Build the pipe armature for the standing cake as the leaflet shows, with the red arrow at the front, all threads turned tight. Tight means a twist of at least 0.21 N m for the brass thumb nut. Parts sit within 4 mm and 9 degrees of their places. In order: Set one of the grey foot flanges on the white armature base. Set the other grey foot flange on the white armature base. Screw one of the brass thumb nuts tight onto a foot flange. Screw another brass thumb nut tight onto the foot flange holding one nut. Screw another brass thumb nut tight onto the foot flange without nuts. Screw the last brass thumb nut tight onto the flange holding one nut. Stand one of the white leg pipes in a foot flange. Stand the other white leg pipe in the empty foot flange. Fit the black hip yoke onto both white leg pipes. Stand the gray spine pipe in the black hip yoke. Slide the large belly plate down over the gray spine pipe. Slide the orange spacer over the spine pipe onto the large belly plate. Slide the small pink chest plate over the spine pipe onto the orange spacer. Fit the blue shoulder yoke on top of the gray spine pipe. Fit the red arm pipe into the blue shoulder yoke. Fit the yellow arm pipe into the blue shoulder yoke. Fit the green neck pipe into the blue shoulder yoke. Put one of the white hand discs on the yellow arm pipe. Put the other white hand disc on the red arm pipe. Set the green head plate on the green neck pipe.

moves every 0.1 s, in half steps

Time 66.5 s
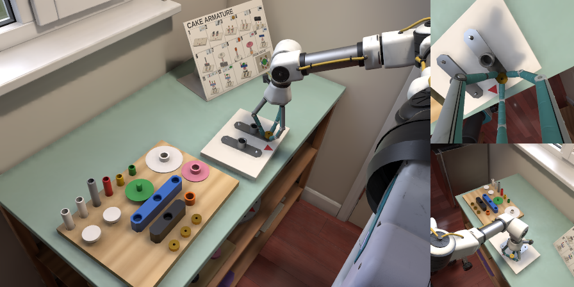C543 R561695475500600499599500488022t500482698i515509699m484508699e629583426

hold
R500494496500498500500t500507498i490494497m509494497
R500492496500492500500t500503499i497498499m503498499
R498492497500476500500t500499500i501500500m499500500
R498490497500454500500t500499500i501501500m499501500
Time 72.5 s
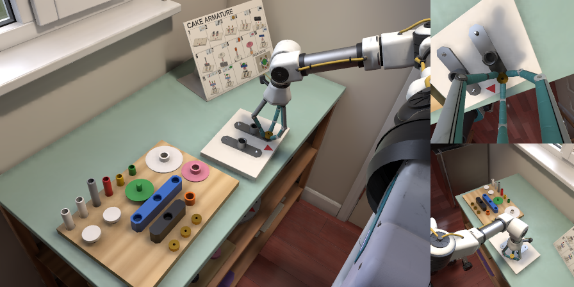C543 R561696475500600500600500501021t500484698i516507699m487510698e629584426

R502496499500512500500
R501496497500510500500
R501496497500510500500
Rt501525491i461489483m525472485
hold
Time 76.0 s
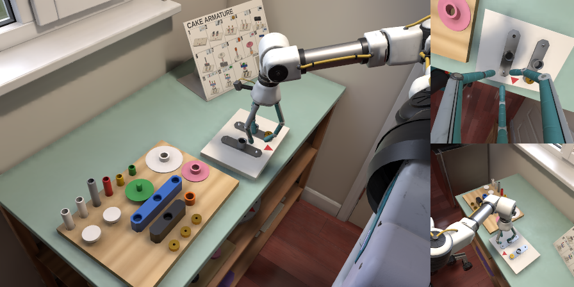C543 R546681454500600500565500576039t500475699i523513700m477513699e630581426

R445480414500392500500
R446484415500392500500
R447486417499392498500
R446488420500392500500
R446488420500392500500
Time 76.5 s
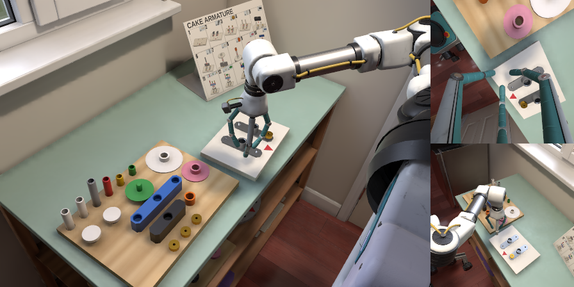C543 R536678438500600500500500600039t500475699i523513700m477513699e625584428

R449488421500394500500
R449490421500394500500
R449490421500392500500
R449492421499392498500e449520515
R448494423499392498500
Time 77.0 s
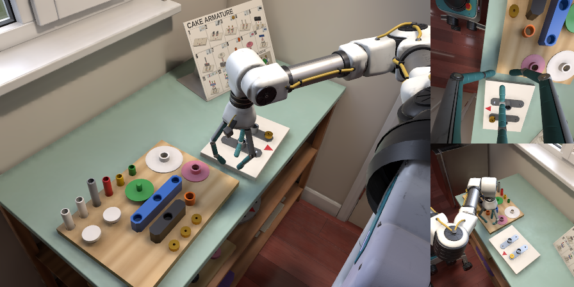C543 R526677423500600500434500575039t500475699i523513700m477513699e616590431

R447496422500392500500
R447496422500392500500
R449496421500392500500
R448498419500392500500
R448500419500392500500
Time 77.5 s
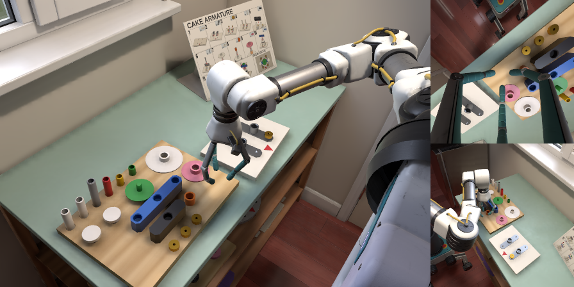C543 R516676409500600501401500514039t500475699i523513700m477513699e603595433

R447502417498392501500
R446504415500394500500e422520504
R445506414500394500500e416520501
R443508413500392500500
R442512411500392500500
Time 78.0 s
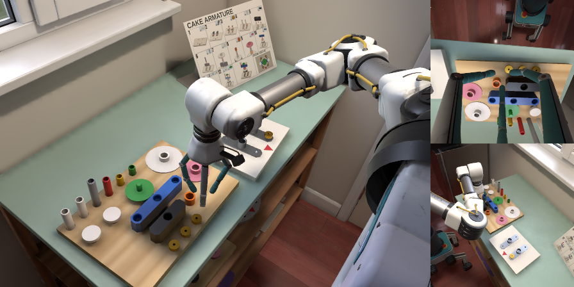C543 R507677395500600500412500452039t500475699i523513700m477513699e587600433

R441518409500392500500
R440524408500394500500
R441532409500398500500
R446538420500410500500
R458542432500426500500
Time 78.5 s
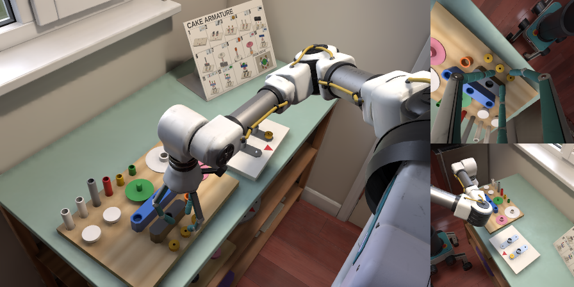C543 R494683376500600500470500405039t500475699i523513700m477513699e568606430

R471542452500446500500
R483538469498466501500
R490530483499482503500
R496522489
R499514494
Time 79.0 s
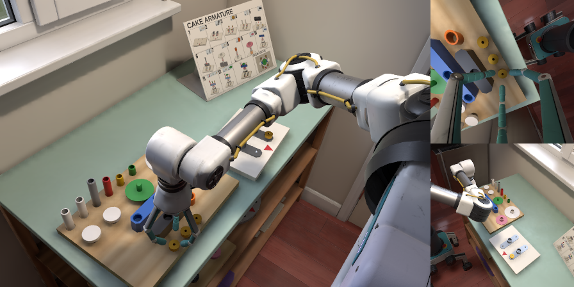C543 R490690370500600500494500400039t500475699i523513700m477513699e562610427

hold
R499502498500500500500
hold
hold
hold
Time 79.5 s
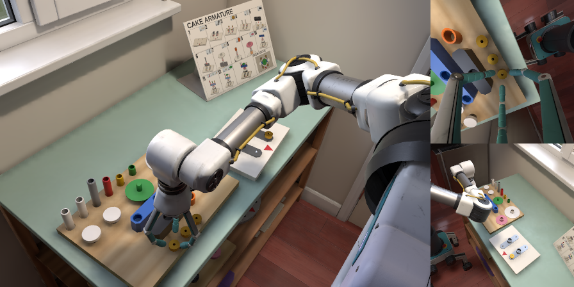C543 R490691370500600500495500400039t500475699i523513700m477513699e562610427

R501508497
R501518497
R503528496
R501532497
R501528497
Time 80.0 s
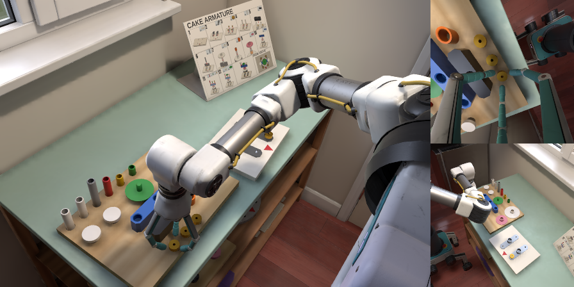C543 R490695370500600500495500400039t500475699i523513700m477513699e562612426

R501522497e502502499
R501512497
hold
hold
Rt500502500i497499500m502499500
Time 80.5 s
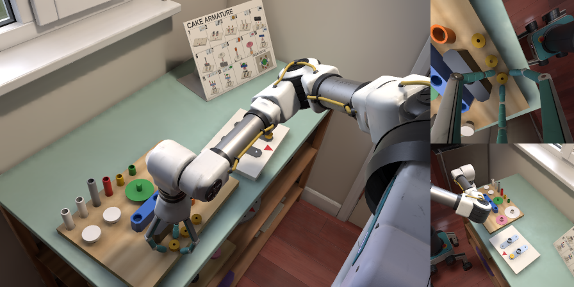C543 R490698370500600500495500400039t500475699i523513700m477513699e562612426

Rt500507500i493496500m507496500
Rt500501500i498499499m502499499
Rt500505499i493496498m507496498
Rt500503500i497498500m503498500
Rt500503501m502499501
Rt500501500i499499500m501499500
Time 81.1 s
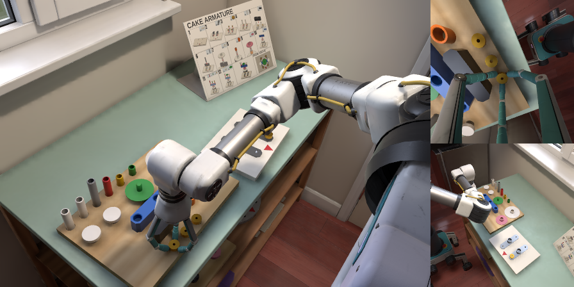C543 R490698370500600500495500400026t500480700i517510699m483510699e562612426

Rt500504498i493496497m507496497
Rt500509496i488493495m512493495
hold
hold
R501498497t500508498
hold
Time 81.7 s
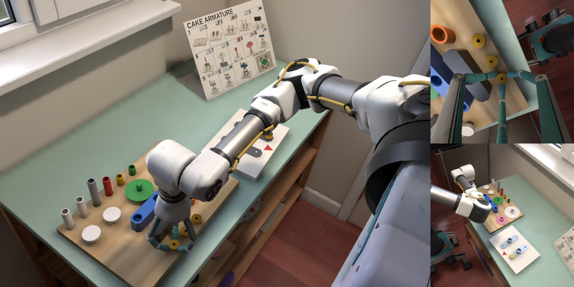C543 R490698370500600500495500400023t500481698i515509698m484509698e562612426

hold
hold
R501484497
R502466503500498500500
R510440522500492500500
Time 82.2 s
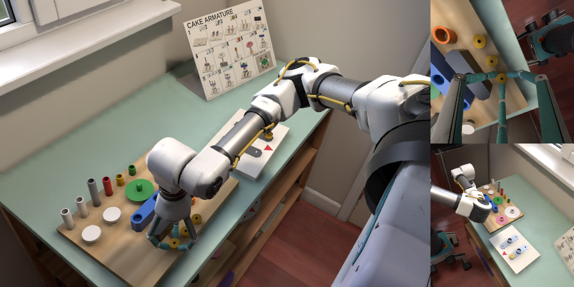C543 R491695370500600500495500400023t500481698i515509698m485509698e562611426

R519420547500488500500
R532414578502482499500
R543422602502478499500
R550434619500476500500
R553446628500474500500
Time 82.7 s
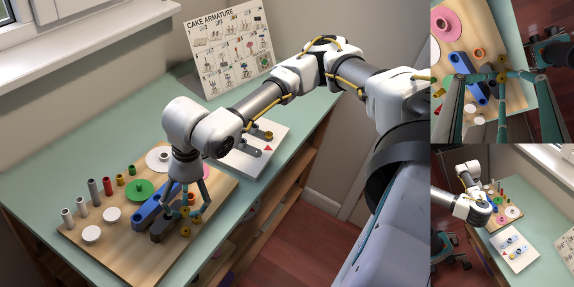C543 R497682387500600500508500400023t500481698i515509698m485509698e574600432

R555456632500472500500
R557464635502472499500
R558472637502470499500
R556476638502470499500
R557480640502470499500
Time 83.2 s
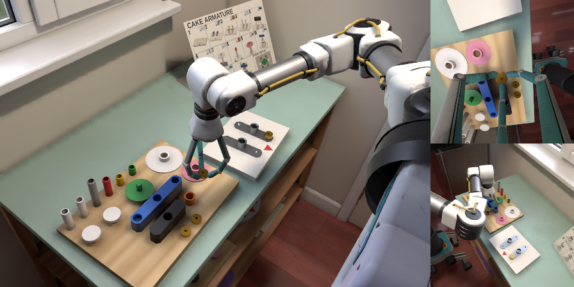C543 R506676411500600500525500403023t500481698i515509698m485509698e594590435

R559484639500470500500e581460494
R559488639500468500500
R559492639502468499500
R559498639502468499500
R557502640503470501500
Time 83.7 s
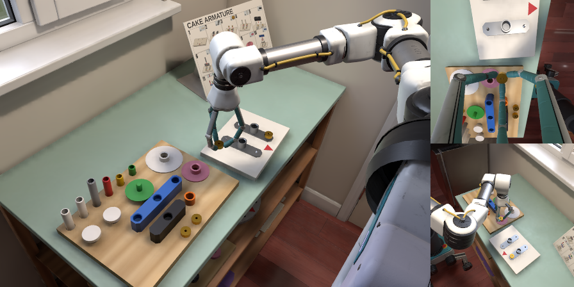C543 R518675441500600500546500411023t500481698i515509698m485509698e607584434

R557506640503470501500
R559510639503470501500
R558518637502472499500
R557524635500474500500
R554534626500476500500e492502502
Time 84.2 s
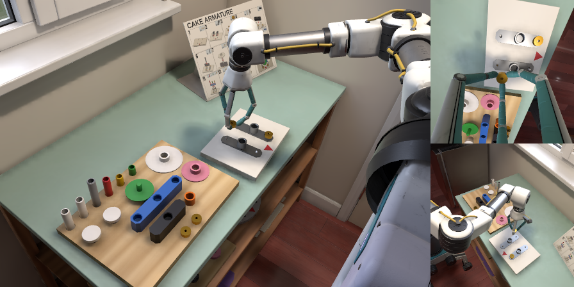C543 R529678468500600499561500421023t500481698i515509698m485509698e612584433

R548538611501478502500
R538542589503482501500
R529542569503486501500
R521542546
R514538529502494499500
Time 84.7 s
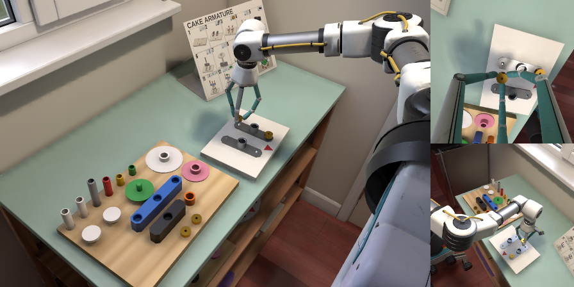C543 R535687484500600500569500428023t500481698i515509698m485509698e608585434

R507530512
R505520504
R503510501
R501504497
hold
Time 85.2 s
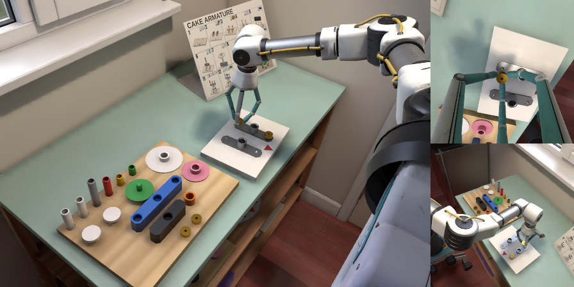C543 R536691486500600500570500429023t500481698i515509698m485509698e607587434

hold
Rt500507498m511492496
hold
R501496497
hold
hold
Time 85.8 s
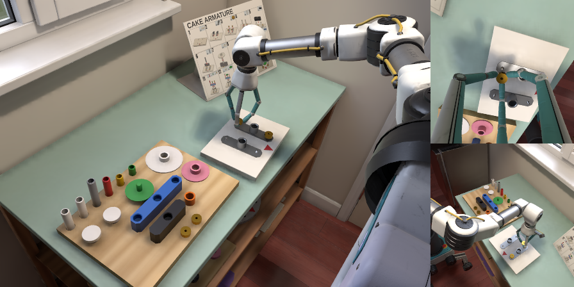C543 R536691486500600500570500429023t500481698i515509698m484508698e607587434

R502498503
R505498509
R506500515
R507500517
R506500515
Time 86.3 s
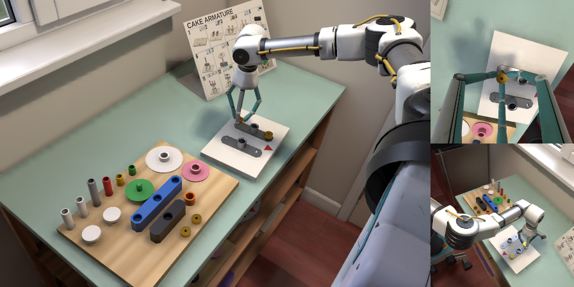C543 R537691488500600500570500429023t500481698i515509698m484508698e606587434

R505500509
R503502505
R503504501
R502506499i490493496m512494496
R501510497
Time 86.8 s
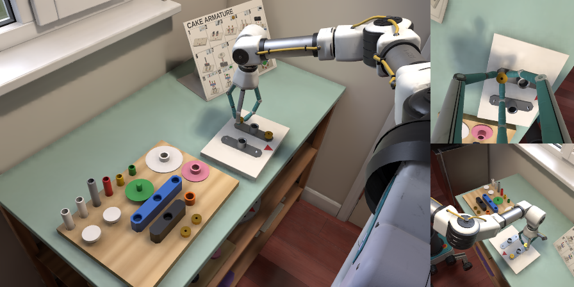C543 R537693490500600500570500429023t500481698i515509698m484509698e605588434

R501510497
R501508497
R501504497
hold
hold
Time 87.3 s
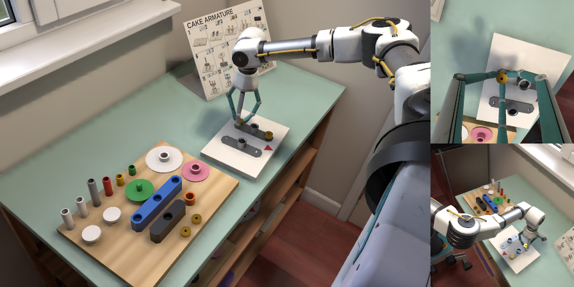C543 R537694490500600500570500429023t500481698i515508698m485509698e604589434

R501498497500546500500t500509498i486493495m513491495
R501498497500590500500t500512496i483491493m517489493
R501498497500628500500t500513496i482490493m517488493e495502498
R499498498500644500500
R499498498500652500500
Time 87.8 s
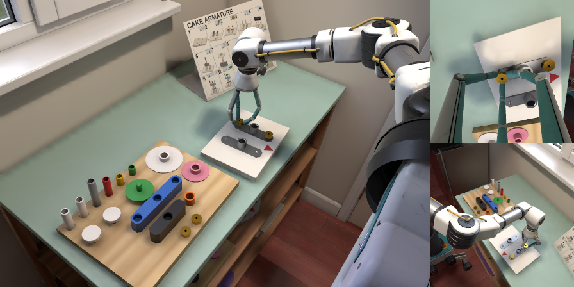C543 R537694490500600500514500401022t500482698i515508698m485509698e604589434

R499498498500654500500
R499498498502654499500
R499498498502654499500e494502501
R499498498500654500500
R499498498500654500500i481491493
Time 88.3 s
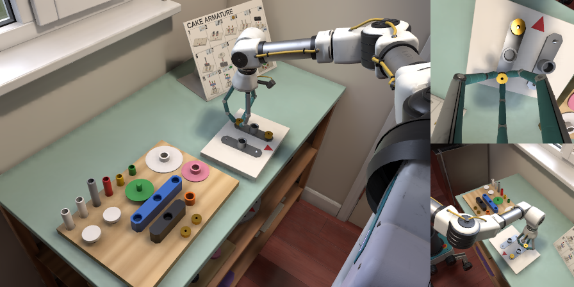C543 R537695490500600500430500428022t500482698i516508698m485509698e604589434

R499498498500654500500
R501498497500654500500
R501498497500654500500e492504502
R502498499500654500500
R502498499500654500500
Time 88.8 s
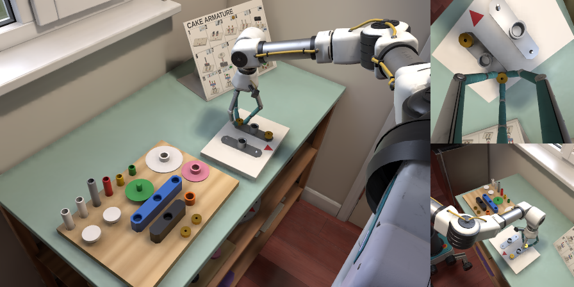C543 R537695490500600500405500531022t500482698i515508698m485509698e604590434

R502498499500654500500i480492493m516487493
R502498499500656500500
R502498499500656500500e492500502
R502498499500656500500
R502498499500654500500
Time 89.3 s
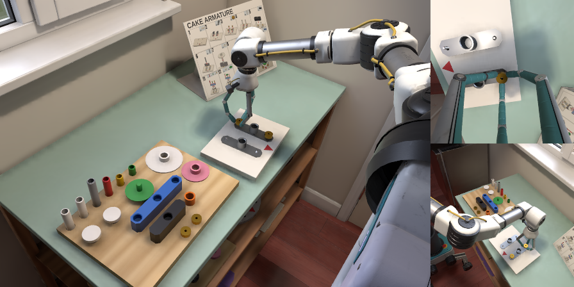C543 R537695490500600500477500597022t500481698i515508698m485508698e604590434

R501498497500654500500
R503498496500654500500
R503498496502654499500
R503498496502654499500
R503498496500654500500e497502499
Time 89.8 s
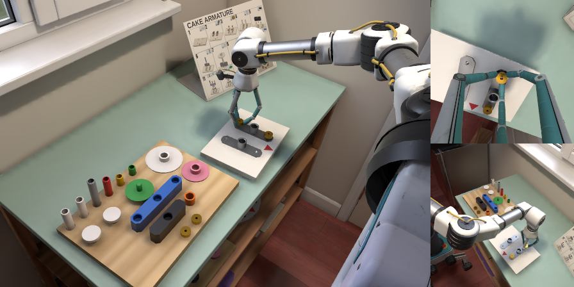C543 R537695490500600500570500571022t500481698i515508698m485508698e604591434

R503498496500654500500
R501498497500654500500
R500498496500648500500
R500498496500610500500i482493493m518489492
R500498496500566500500
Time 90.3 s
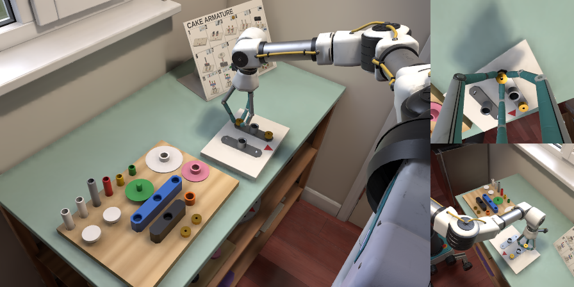C543 R537695490500600500599500488022t500481698i514508698m484508698e605591433

hold
hold
hold
hold
R501496497500496500500t500509498i486494496m514492495
R501494497500490500500t500503500i495498499m505497499
